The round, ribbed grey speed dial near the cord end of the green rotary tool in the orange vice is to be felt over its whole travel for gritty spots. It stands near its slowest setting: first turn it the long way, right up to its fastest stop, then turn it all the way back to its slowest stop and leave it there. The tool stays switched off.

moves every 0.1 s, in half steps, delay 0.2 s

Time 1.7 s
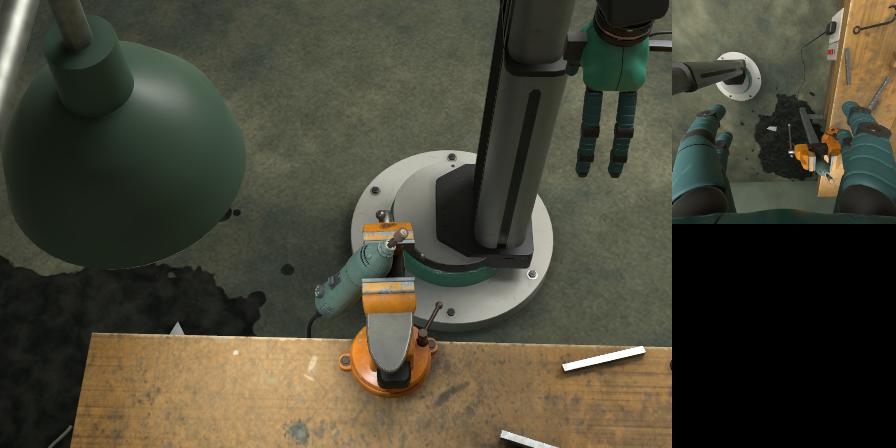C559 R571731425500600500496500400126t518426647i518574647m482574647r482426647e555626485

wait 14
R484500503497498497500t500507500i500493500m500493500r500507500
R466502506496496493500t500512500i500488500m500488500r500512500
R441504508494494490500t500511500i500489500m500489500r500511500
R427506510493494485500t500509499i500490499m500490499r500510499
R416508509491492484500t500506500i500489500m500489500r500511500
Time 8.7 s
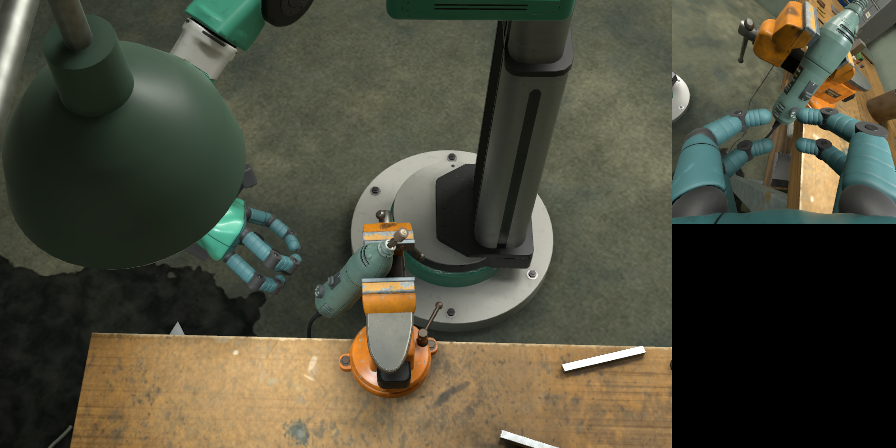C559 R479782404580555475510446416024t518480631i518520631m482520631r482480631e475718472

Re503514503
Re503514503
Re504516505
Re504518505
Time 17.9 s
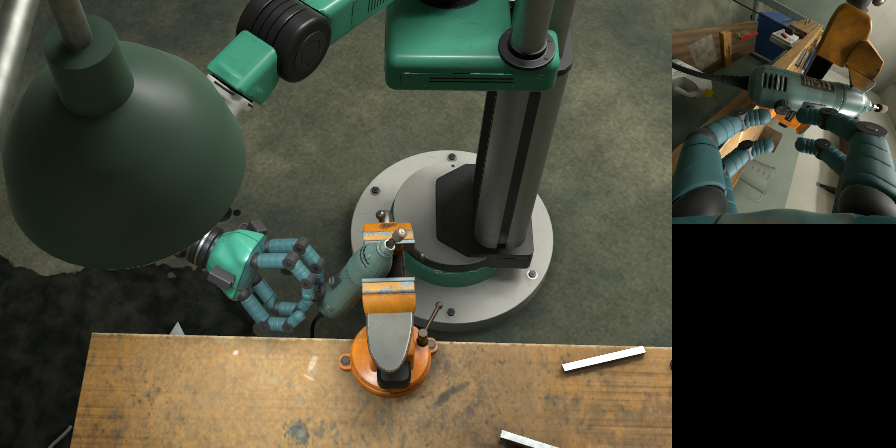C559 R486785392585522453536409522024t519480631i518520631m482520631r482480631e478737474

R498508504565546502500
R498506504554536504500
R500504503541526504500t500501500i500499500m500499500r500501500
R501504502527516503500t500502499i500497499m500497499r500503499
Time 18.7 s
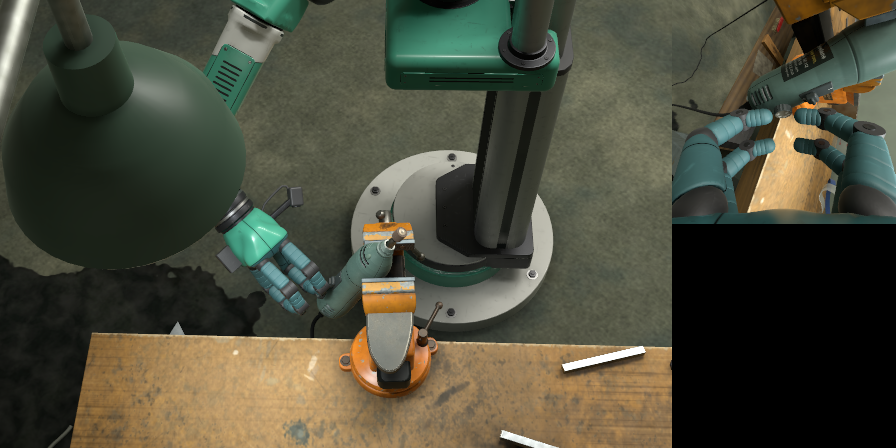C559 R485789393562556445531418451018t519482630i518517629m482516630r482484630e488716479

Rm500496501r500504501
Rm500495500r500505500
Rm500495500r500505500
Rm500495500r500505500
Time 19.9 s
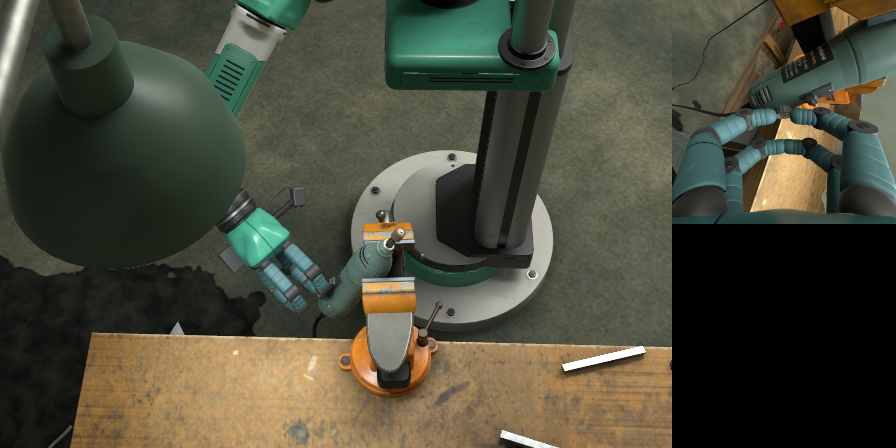C559 R486789393561557445531419450012t519486631i518514630m482505628r482495629e488716479

hold
hold
hold
hold
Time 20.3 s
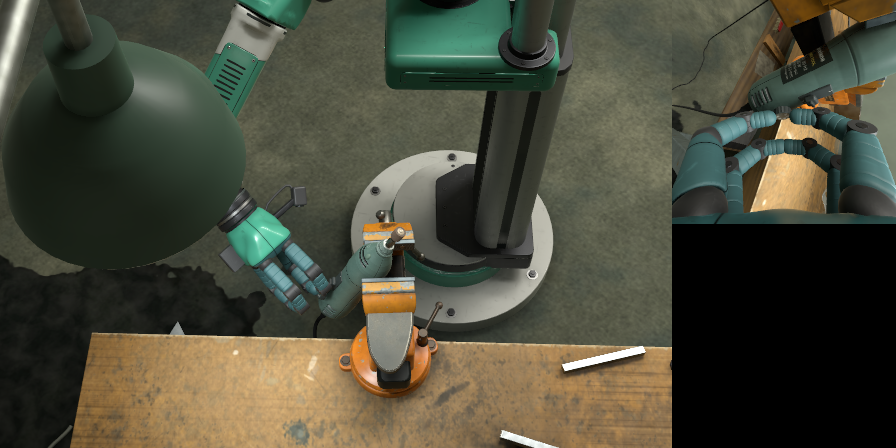C559 R486789393561557445530419450012t516485631i518513630m482505628r482495629e488716479

R499500498490496501500
R500498497480490499500
R500498497467484499500
R500496497457480500500
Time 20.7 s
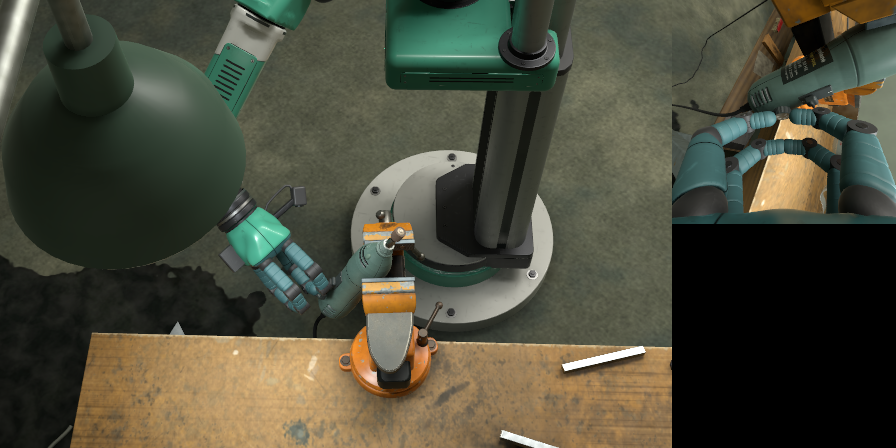C559 R486789393562555444531417453012t516485631i518513630m482505628r482495629e488716479

R502496496446476499500
R502496496441472498500t503521485i499473479
R503494497439472500500
R504494499438472498500i499472478
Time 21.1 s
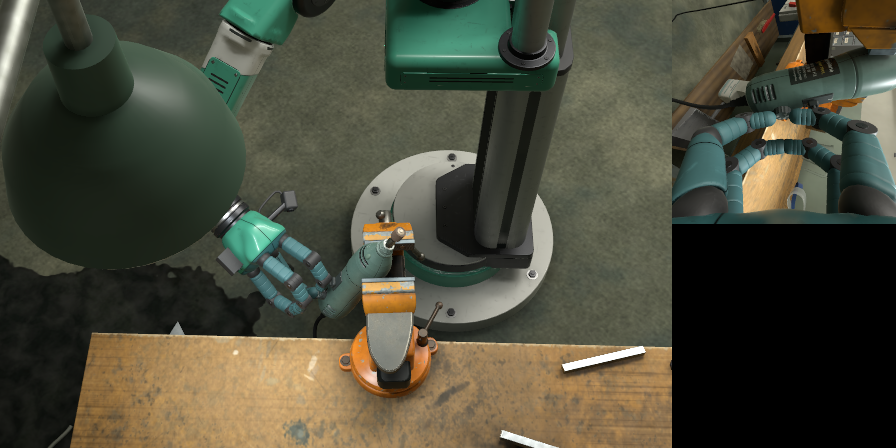C559 R487787392573534440534407489012t517485630i518514630m482505628r482495629e482724478

R506494500438472498500
R504492502439472497500t497520487i499471477
R505494503443472499500
R504494502449476499500
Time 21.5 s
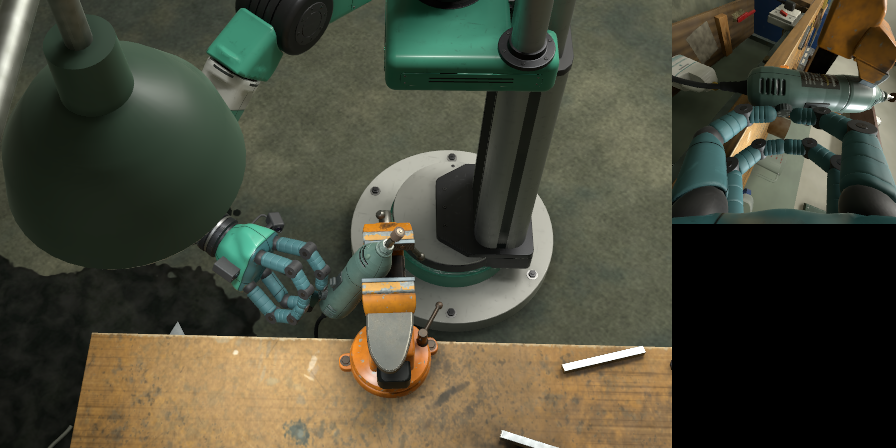C559 R487786392584509446532411534012t521485630i518514631m482505628r482495629e477740474

R503494500456480498500
R504496502465484499500
R503496500472488498500t502519487i499471476
R503496500480490499500t502516490i499476483m500480485r500520485
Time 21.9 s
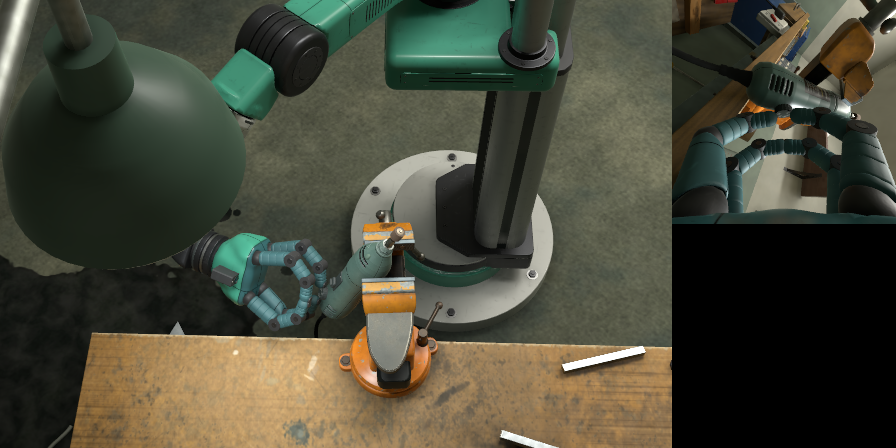C559 R488785393591494458524426563012t516486630i518514631m482505628r482495629e476756471

R504498502485492497500t500505497i500491495m500492496r500508496
R505498503490494498500t499498500i500501500m500501500r500499500
Rt499496501i500503500m500503500r500497500
Rt499495500i500506500m500505499r500496499
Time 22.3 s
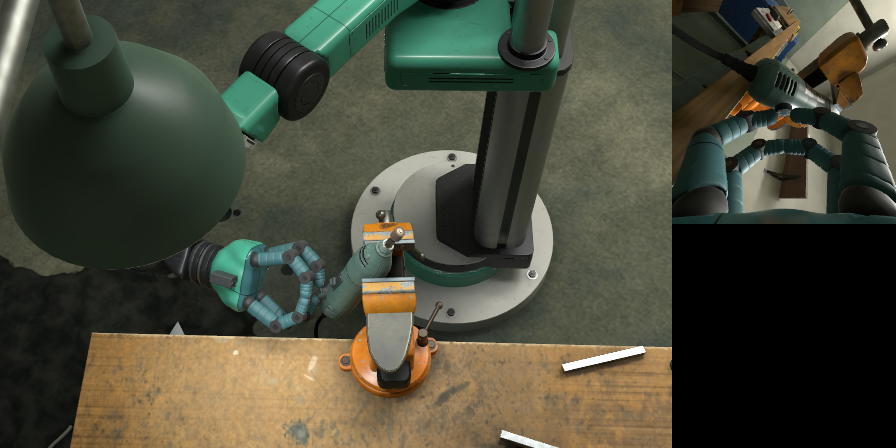C559 R488784394593489464520434572012t517486630i518513631m482505629r482494630e476766470

R502502499500500500500t500492501i500507500m500512501r500488501
Rt501491500i500504499
Rt501497500i500502500m500509502
Rt501503500
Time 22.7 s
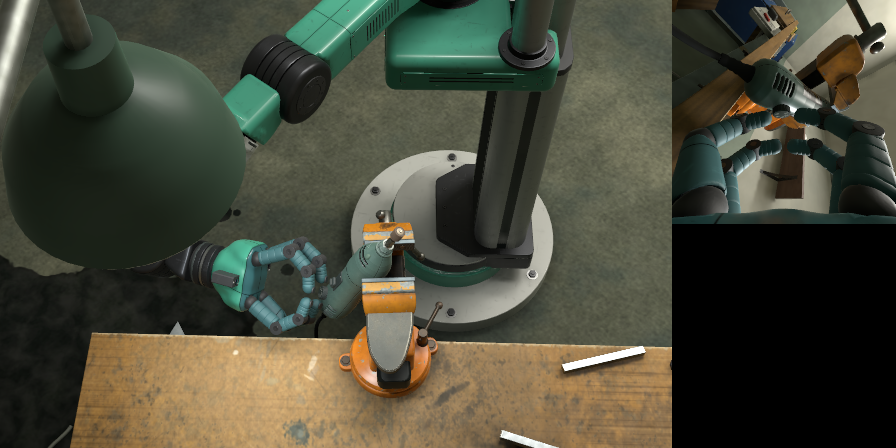C559 R488784394593488465519435573026t517477631i518520631m482515630r482484630e476767470

Rr500498500
R499500498500500497500t501503500
R495502497509504498500
R495502497520510499500
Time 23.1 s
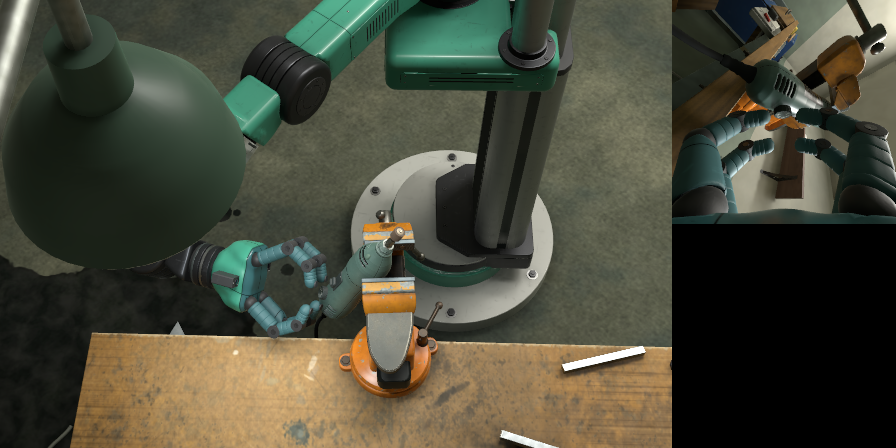C559 R488784394593488465519435573024t518480631i518520631m482519631r482481630e476767470

R495500497538518501500
R497502497554524501500
R496506498566530504500
R497508500574534503500
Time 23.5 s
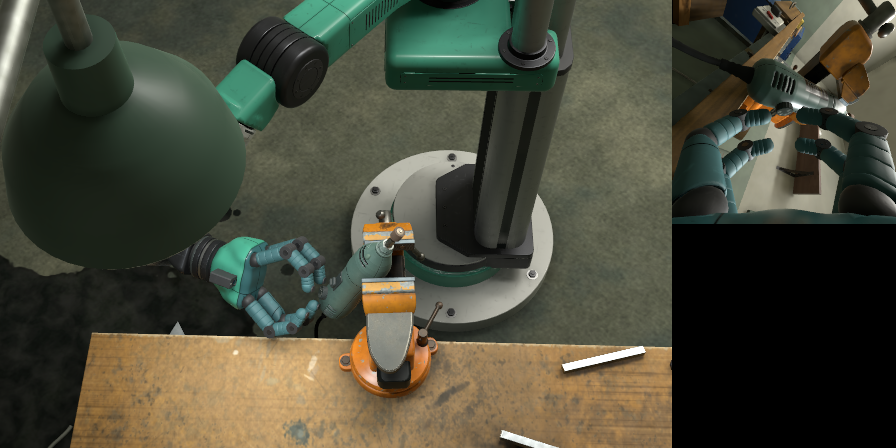C559 R487785393590494456524423559024t518480631i518520631m482519631r482480630e476758471

R496506501579536503500
R497506500582536503500
R496506501582536503500
R497506503582536503500
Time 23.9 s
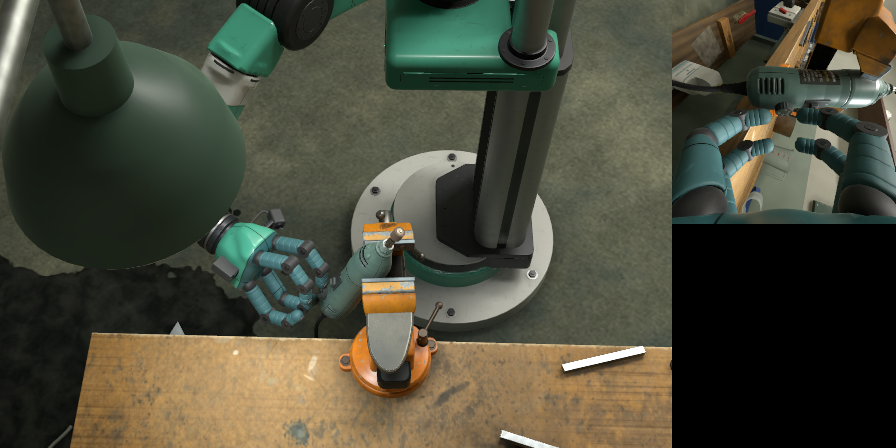C559 R486787392576526440533406501024t518480631i518520631m482519631r482480630e480729477

R497506503576534503500
R497506503568530502500
R498504501554526501500
R501504502541520502500
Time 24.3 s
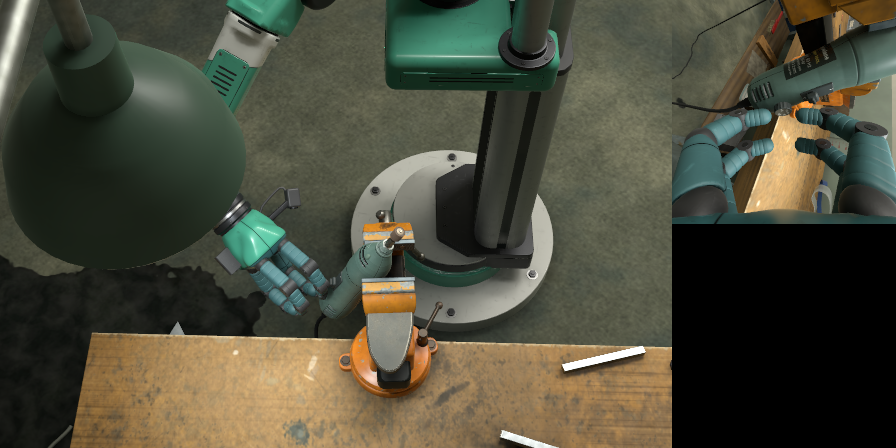C559 R485789393563554444530417453024t518480631i518520631m482519631r482480630e486719479

R504502502527514501500t500502499i500497499m500497499r500503499
R504504502518508500500t500505497i500491496m500492496r500508496
R504502502t500505500i500495500m500495500r500505500
R503502500i500496501m500496501r500503501
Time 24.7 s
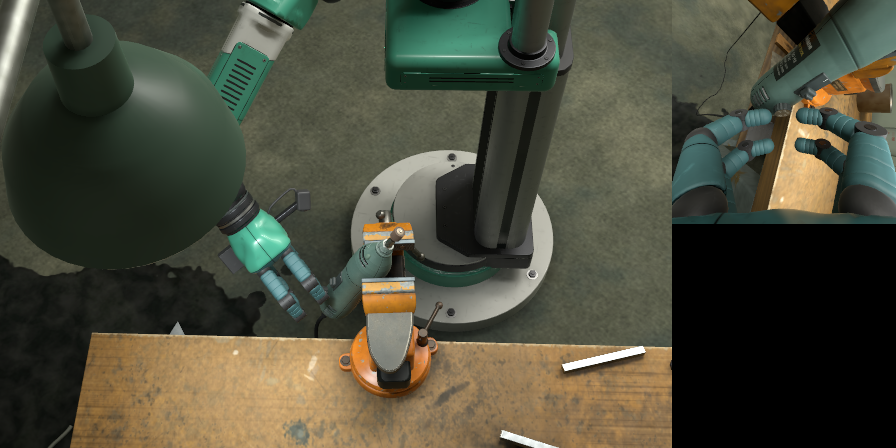C559 R485790393556568453523433429019t518482630i518517630m482517629r482483629e491715478

R503502500t500497502i500497502m500497502r500502502
Ri500502501m500496501r500504501
Ri500502500m500495500r500504500
Rm500495500r500505500
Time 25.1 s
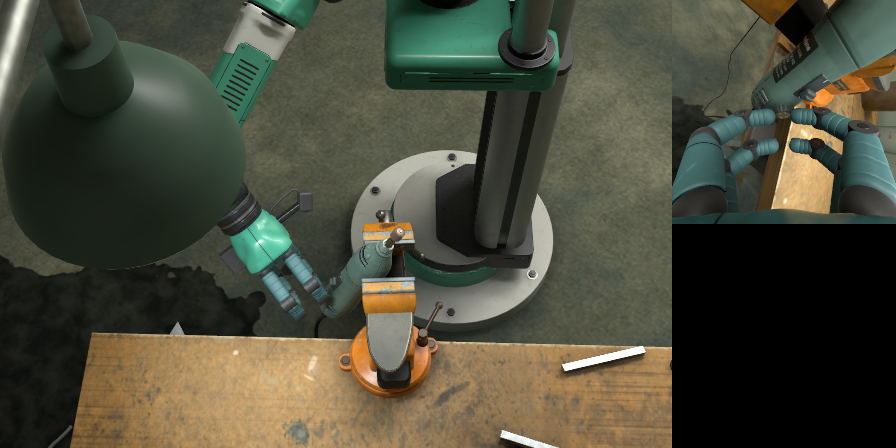C559 R486790394556569454522434429016t518482631i518514631m482512631r482487630e491715478

Rm500495500r500505500
Rm500495500r500505500
Rr500505500
Rt500509497i500490495m500491494r500509494
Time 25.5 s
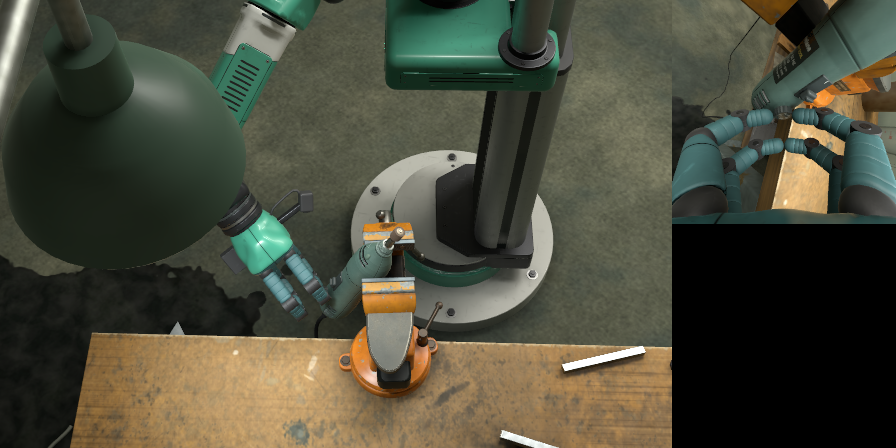C559 R486791394556569454522434429018t518482630i518516631m482506631r482493631e491715478

Rt500513494i500484491m500485489r500514489
Ri500485492r500513490
Ri500485493m500486491r500513492
Rt500510495
Ri500485492
Rt500512494i500482490m500483489r500516490
Rt500514492i500479487m500481486r500519487
R502500499t500512493i500482489m500483488r500516489
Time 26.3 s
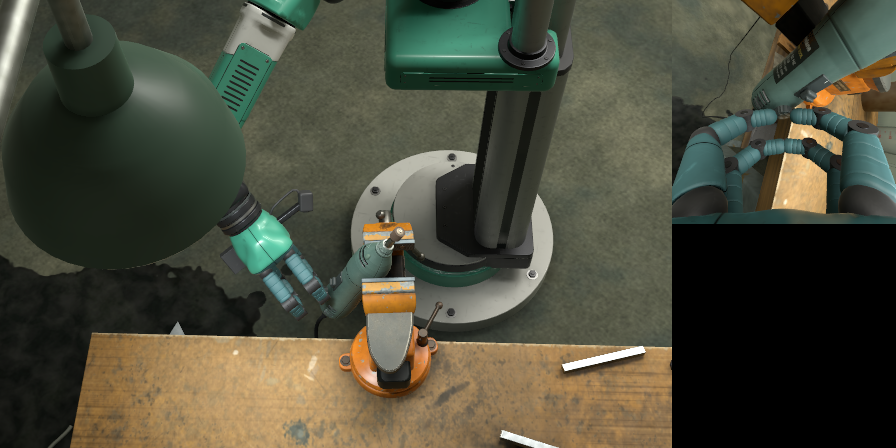C559 R486791394556569454523434429012t519486630i518514630m482505630r482495629e491715478

Rt500514492i500479487m500481486r500519487
Rt500515490i500476484m500478483r500521484
Rt500517488i500474481m500476480r500524481
Rt500519487i500472479m500474478r500526479
Rt500520485i500471477m500473476r500527477
hold
R502500499492496499500
R503498497483492499500
R503498497470488499500
R503498497462484499500t500517488i500474481m500477481r500523482
R505496496452478499500t500516489i500475482m500477482r500522483
R505496496448476498500t500518487i500472479m500475479r500525480
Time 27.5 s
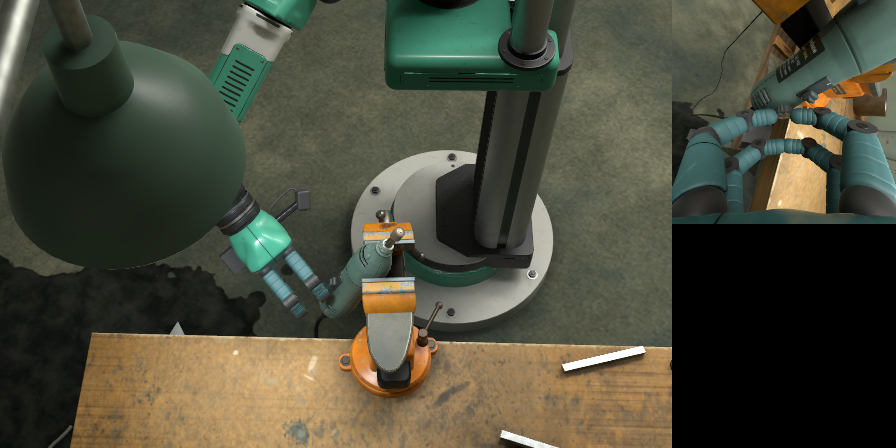C559 R486790393559562448526425440012t519486630i518514630m482505630r482495629e489716479

R505496496443476499500t500519486i500470476m500473476r500527477
R506496498443474499500
R506494498443474499500t499519487
R506496500443474499500
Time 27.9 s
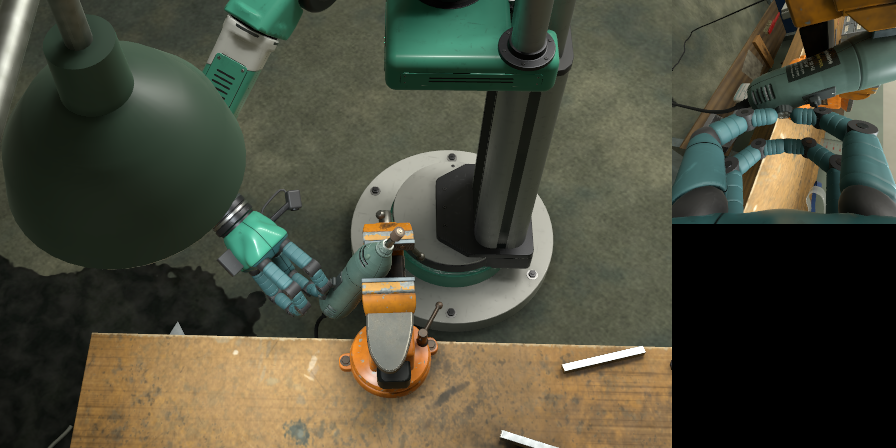C559 R487789392569542440532409473012t520486630i518514631m482505630r482495629e483723478

R506496500443476499500
R506496500443476499500
R506496500443474499500
R506496500443474499500
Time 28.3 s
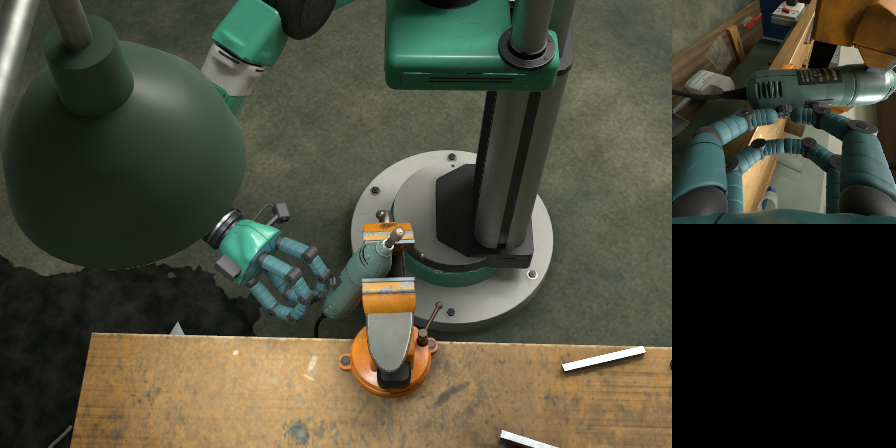C559 R487787392579519442533406513012t519487630i518514631m482505630r482495629e479735476

R504496502448476498500
R504498502452480496500
R504498502459484498500
R504500502467486499500
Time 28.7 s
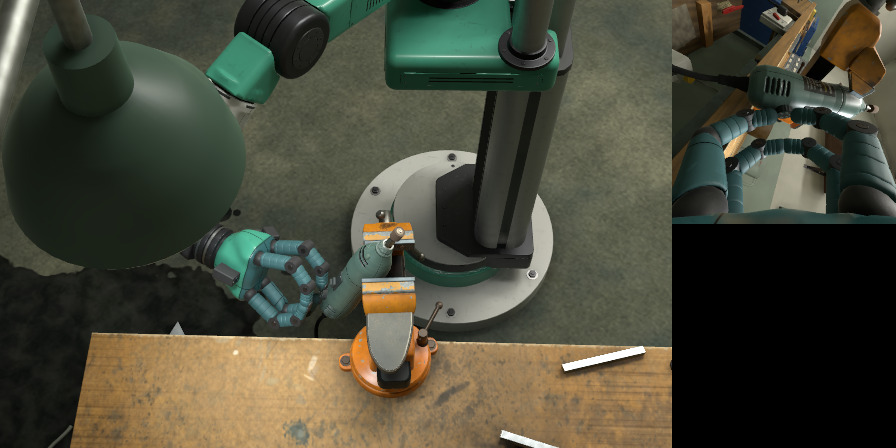C559 R488785393588499452526418550012t519487630i518514631m482505630r482495629e476751472

R504500502473488499500i500469474
R506500500480490499500
R506500500484494500500
R506500500489496499500
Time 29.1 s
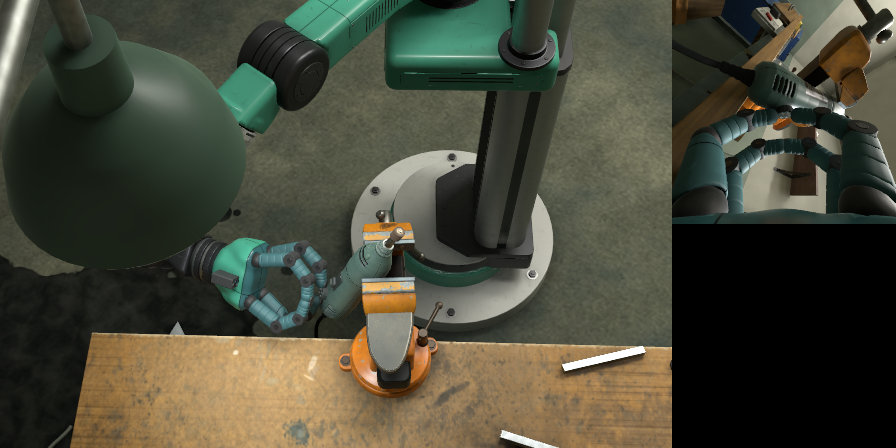C559 R488785393592490461521430568012t519487630i518515632m482505630r482495629e476763471

hold
hold
hold
R504500499507502499500
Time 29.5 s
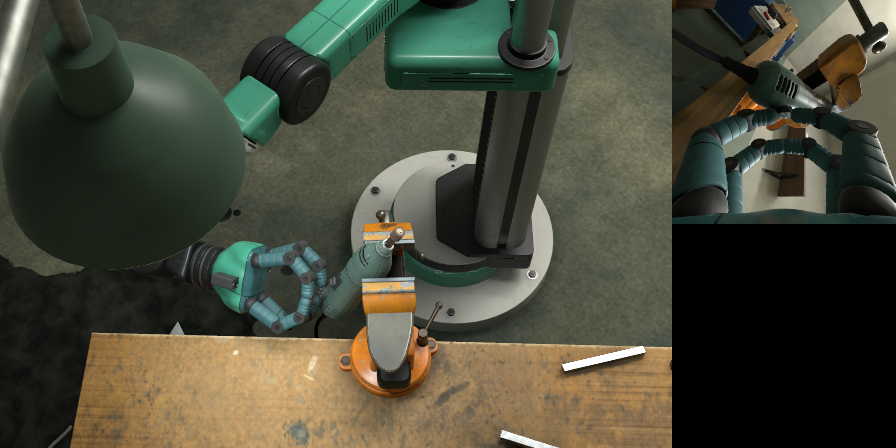C559 R488785394593487464519434572012t519487630i518515632m482505630r482495629e476767470

R503502497518508500500
R503502497533514501500t500518488i501469473
R502502496543518500500
R502504496551522501500
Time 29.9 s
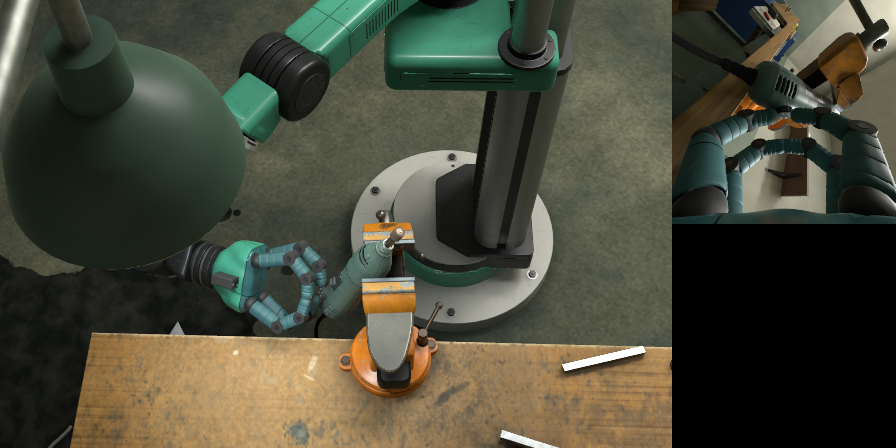C559 R488785393591490460521429567012t519487630i518515631m482505630r482495629e476758471

R502506496557524501500
R503506497561526503500
R503506497562528502500
R503506497561528500500
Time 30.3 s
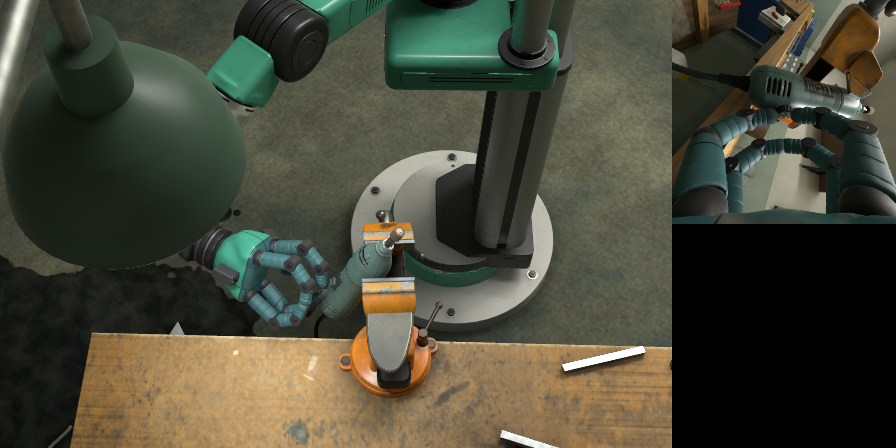C559 R488786393584506447530411536012t519487630i518515631m482505630r482495629e477740474

R502506499561528500500
R502506499561526500500
R502506499562528502500
R502506499562528502500
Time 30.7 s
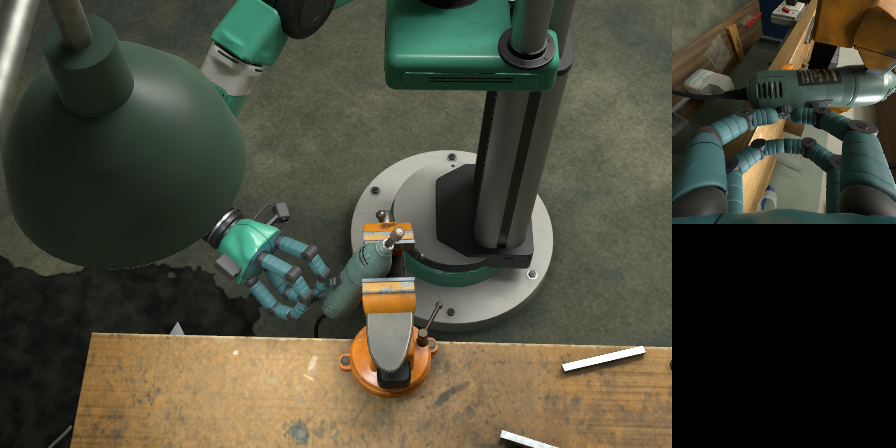C559 R487788393574530440533406494012t519487630i518515631m482505630r482495629e482725478

R503506500561528500500i501469472
R503506500561528500500
R503506500561528500500
R503506500562528502500
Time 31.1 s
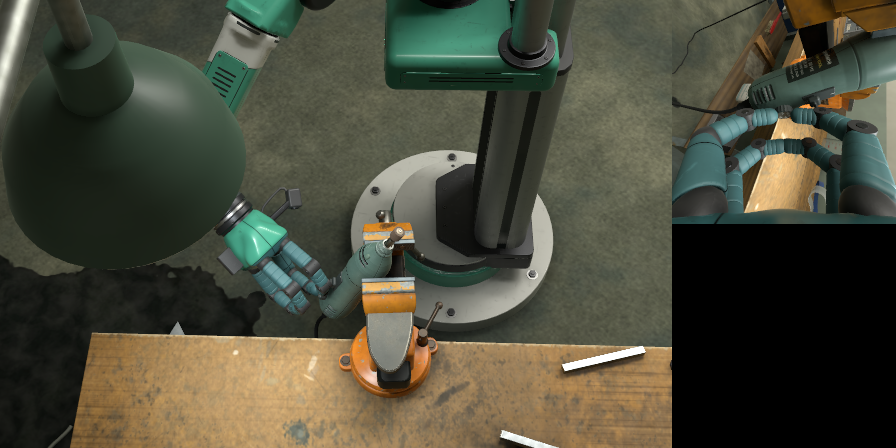C559 R486790393563554445529417452012t519487630i518515631m482505630r482495629e488717479

R501506502562528502500
R501506502561528503500
R501504502559528502500
R503504503557528501500
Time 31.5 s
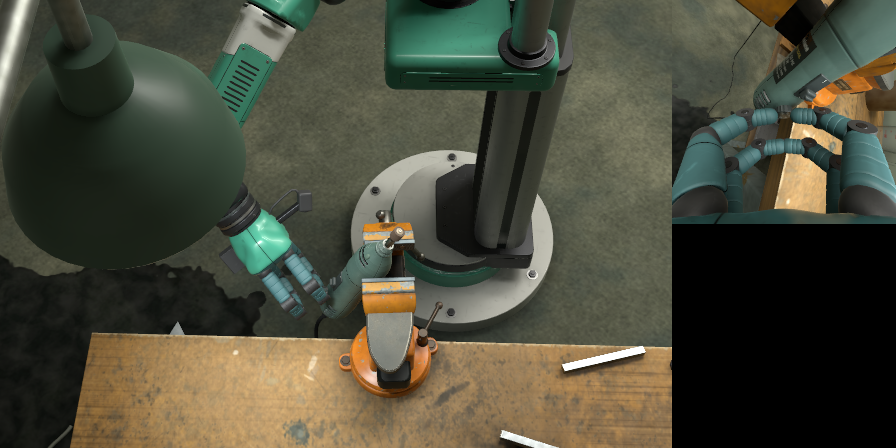C559 R486791394554575461519444419012t519487630i518514631m482505630r482495629e492716476

R501504502551526501500
R503504500541522502500
R503504500535518501500
R503504500527514501500
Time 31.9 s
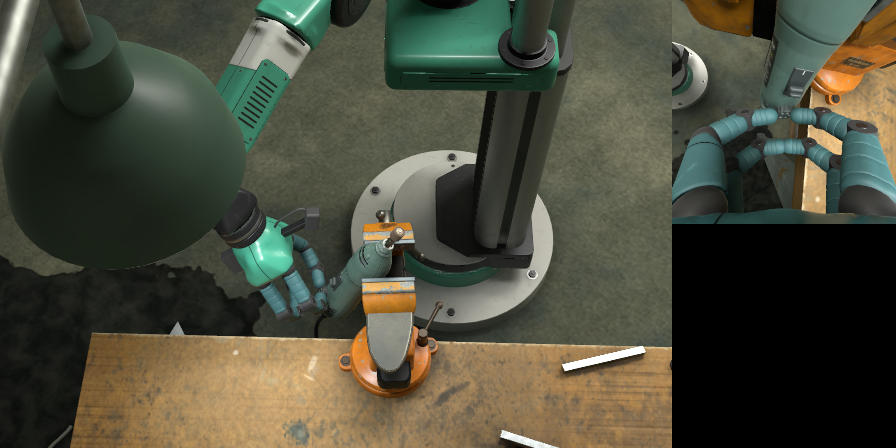C559 R485791396549585481505476403012t519486630i518514631m482505630r482495629e494724470

R502504499523512502500t499514491i501475480m500478483r500521484
R502504499517510501500t500505497i500490494m500491495r500508495
R502504499511506501500t500499500i500501500m500501500r500499500
R502504499506504500500t500497500i500503501m500503500r500497500
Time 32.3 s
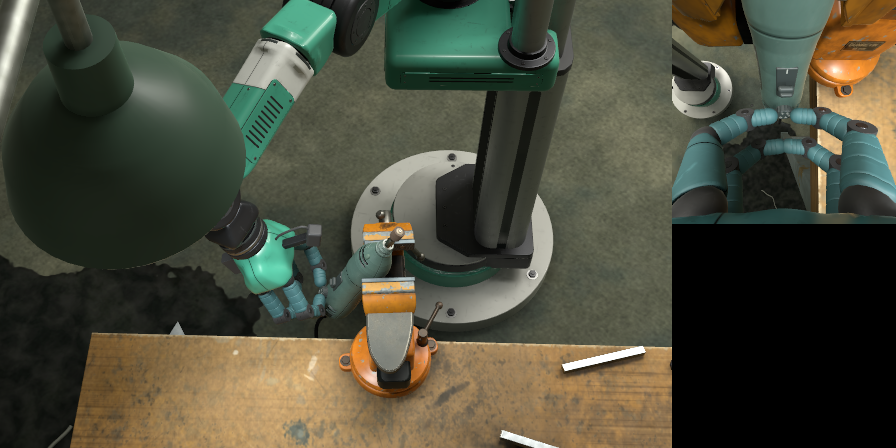C559 R485791397547588493497493400012t518486630i518514631m482505630r482495629e494731466

Rt500495500i500506501m500505500r500496500
R502502499501502502500t500491501i500510500m500513500r500488500
Rt500494500i500507499
Rt500499500i500501499r500491501
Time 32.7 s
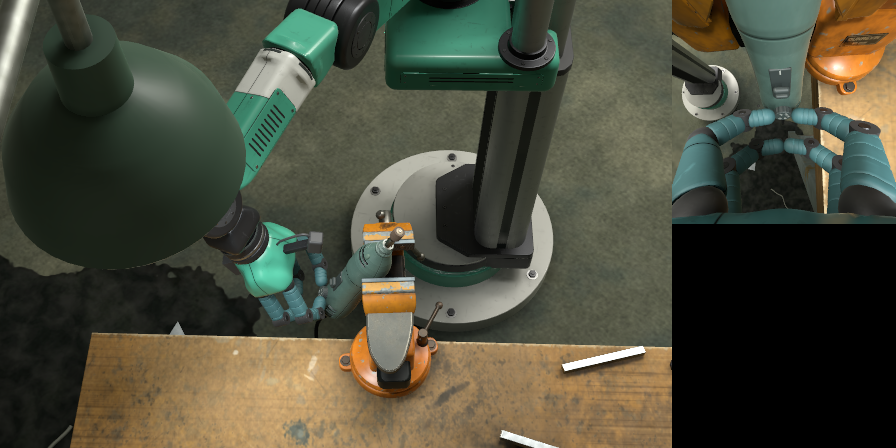C559 R486792397547588495495497400020t519482630i518518631m482509630r482491630e494733465

Rt500502500i500498500
R497498500
R494498500497498500500m500501500
R493498498484492500500t500501500
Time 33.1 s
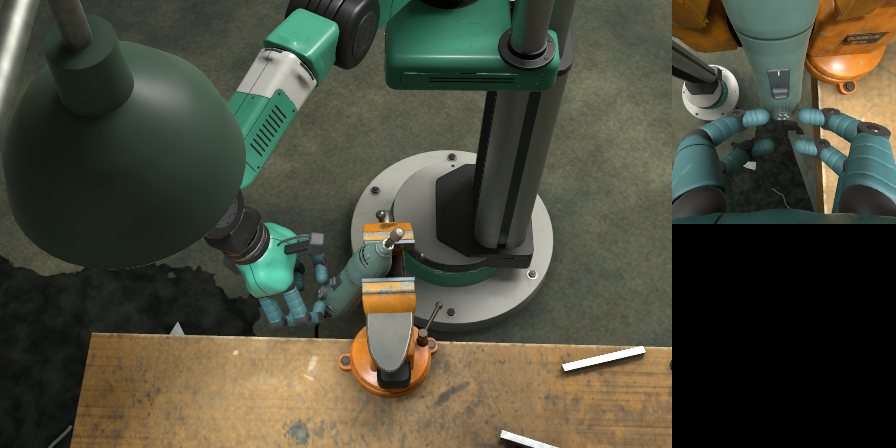C559 R486792397546588495494497400026t519479631i518521630m482519630r482481630e494733465

R495498497467486499500
R497496497449478499500
R498498494435472498500
R499498493425466499500
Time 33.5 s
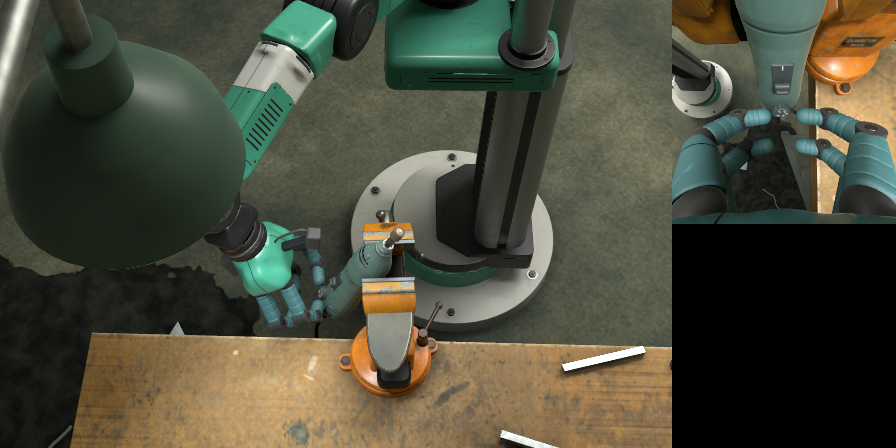C559 R485791396548587486501483401024t519480631i518520631m482520630r482480631e493724470

R499496493419464498500
R502494493416462498500
R502496493414462498500
R503496495412462499500
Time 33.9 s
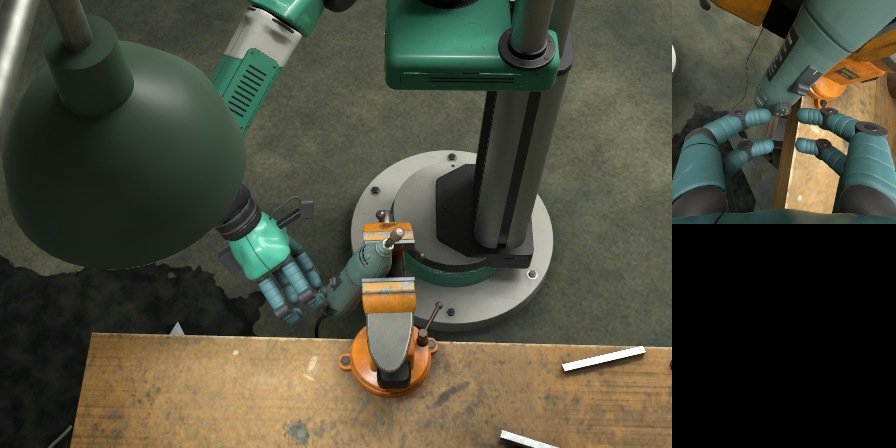C559 R485790394555571457520438424024t519480631i518520631m482520630r482480631e490716478

R502494496412462499500
R503490497412460499500
R503492497414460498500
R504492499414460498500
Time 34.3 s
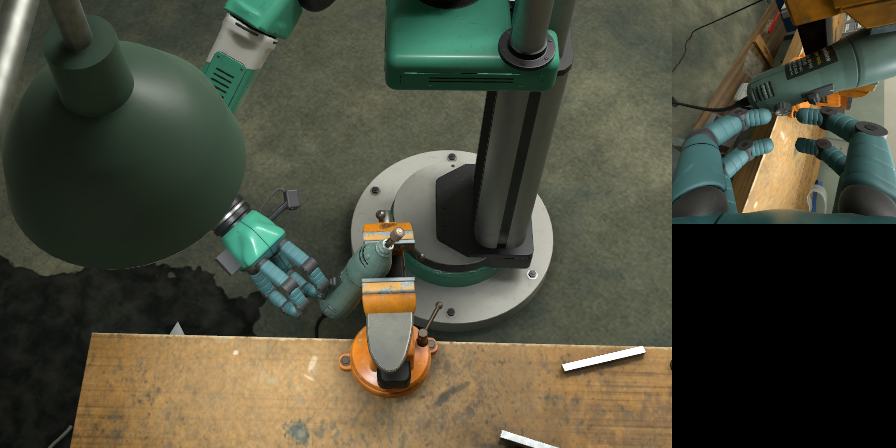C559 R486788392570539440533408478024t519480631i518520631m482520630r482480631e482725478

R503494500414462498500
R503494503422466498500
R503496503432470498500
R505496503449476499500
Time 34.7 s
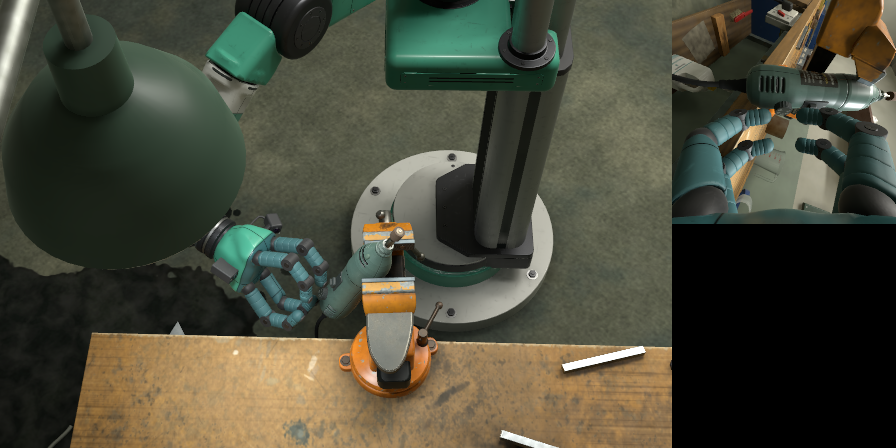C559 R487786392585505447530413539024t519480631i518520631m482520630r482480631e476746473

R505500503462482499500i500499500r500501500
R507500502477488498500t500503498i500494498m500495498r500505498
R508502501487494498500t500505500i500495500m500496500r500505500
Ri500495500m500496500r500505500
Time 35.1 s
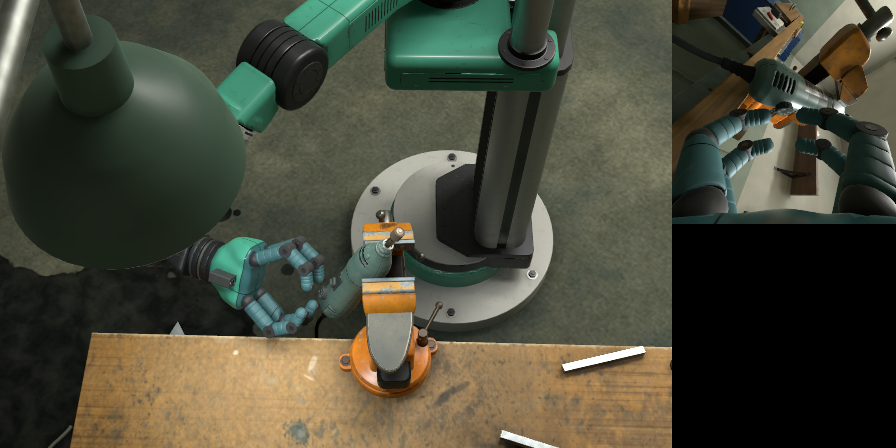C559 R488784393592490462521430569023t519480631i518520631m482520630r482481631e476764471

R503502500t500503501i500496501m500496501r500504501
R502502499500500500500t500503500i500501500m500496500r500504500
Rt500498500i500501500m500496500r500505500
Rm500495500r500505500
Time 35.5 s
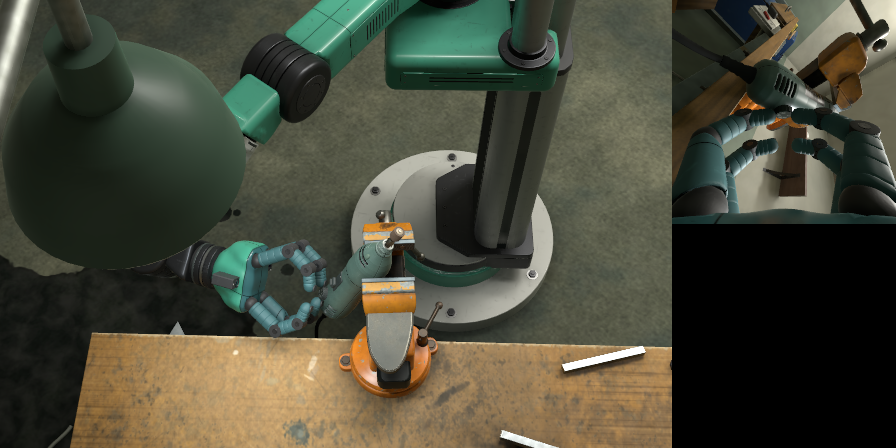C559 R488784394592488464519433572014t519485631i518515631m482514630r482486630e476766470

Rr500505500
Rm500496500r500505500
Rm500495500r500505500
hold
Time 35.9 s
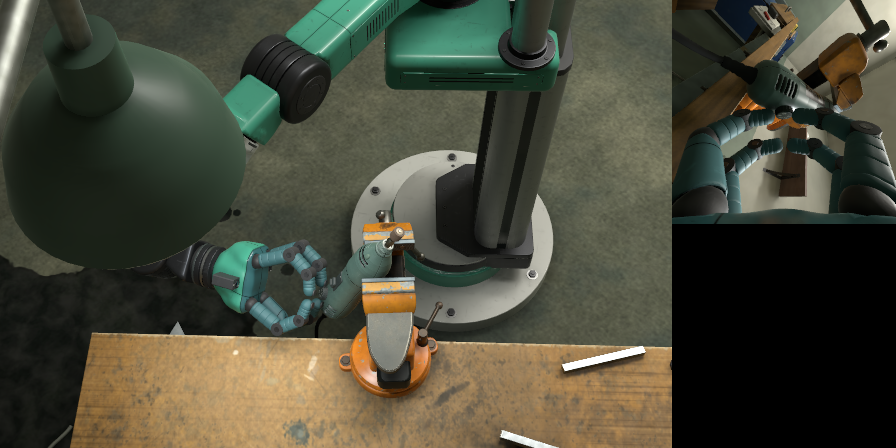C559 R489785393592488464519433572017t519483630i518516631m482509630r482492630e476766470

Rt500505498i500493497m500495497r500506496
Rt500513493i500482489m500484488r500517487
Rt500519487i500473480m500475478r500525477
Rt500516490i500475482m500477481r500523480
Rt500518489i500473481m500475480r500525479
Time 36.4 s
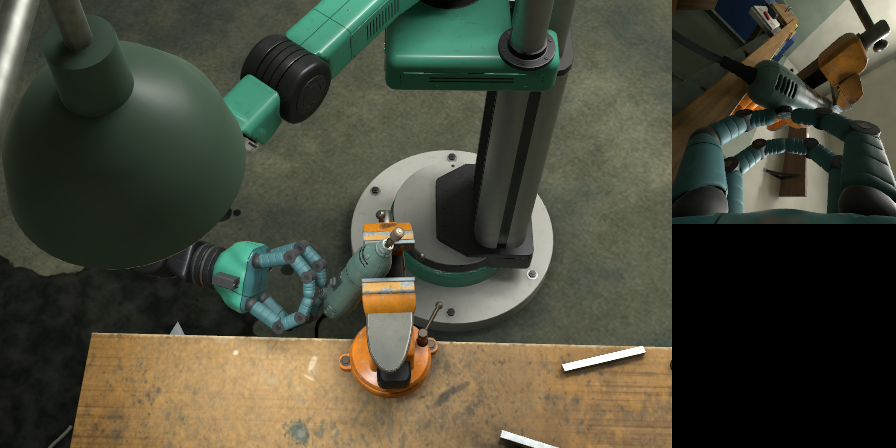C559 R489785393592488464519433571012t519486629i518515630m482507630r482495630e476766470

Ri500472481
Ri500471479m500474478r500526478
R501500502t499518488i500470478m500474479
Rt499519487i500470477m500474478r500526478
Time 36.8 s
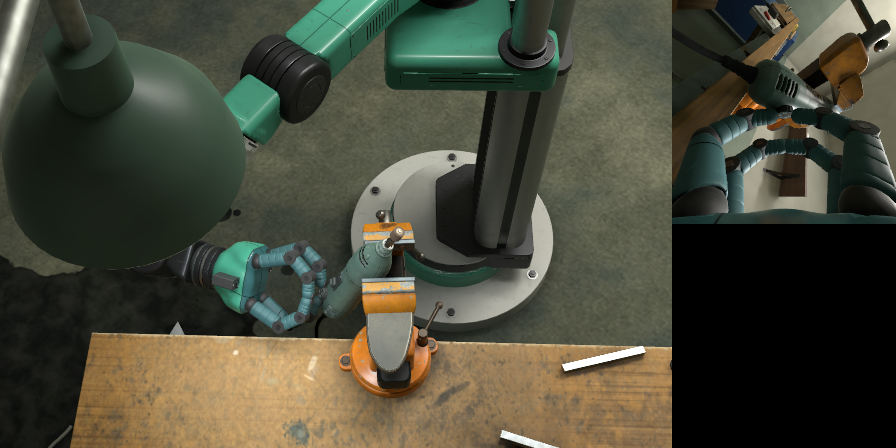C559 R488785393592488464520433572012t519487630i518515631m482506629r482496629e476766470

hold
hold
hold
R502500499508504501500
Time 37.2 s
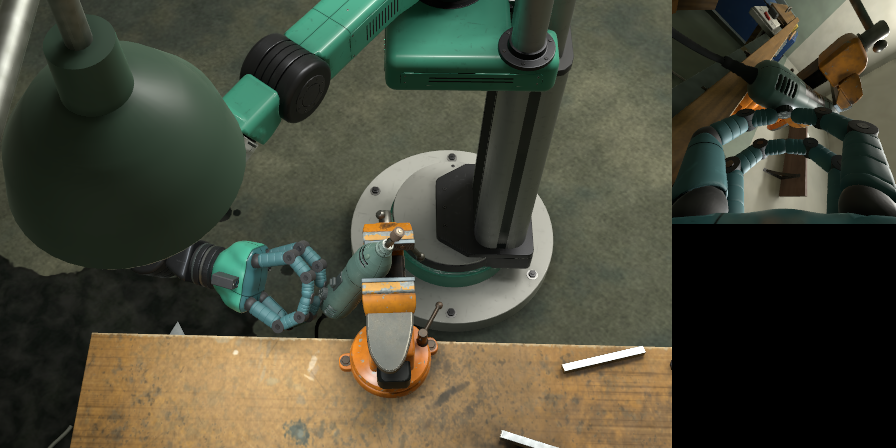C559 R488785393592488463520433571012t519487630i518515631m482506629r482496629e476766470

R502502499518508500500
R502502499531514499500
R502504496540518500500
R500504497549522502500
R500504497555524503500
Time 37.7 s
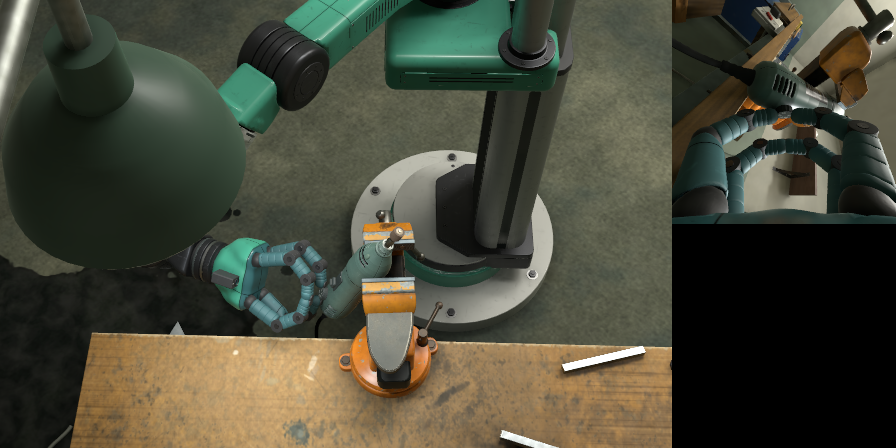C559 R488785393590494456524424560012t519487630i518515631m482506629r482496629e476753472

R500506497557526501500
R502506499557526501500
R502506499558526500500
R502506499559526502500
